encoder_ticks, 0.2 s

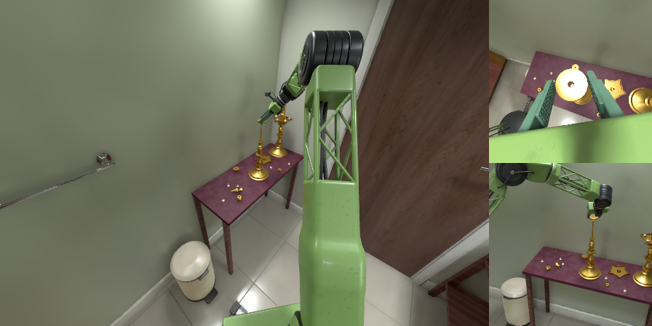R joints 14 38 79 -134 -66 77, 985 -64 1117, 24 61 -75, 93 -36 0, 55. Torso joints 566. Base. Head -9 35. Camera 27 182 1504, 81 -12 -58, -15 -99 0
2204,2479,2942,520,1301,2924,55,566,0,0,2048,1950,2452

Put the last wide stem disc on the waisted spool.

2204,2481,2945,522,1305,2920,46,566,0,0,2048,1952,2452
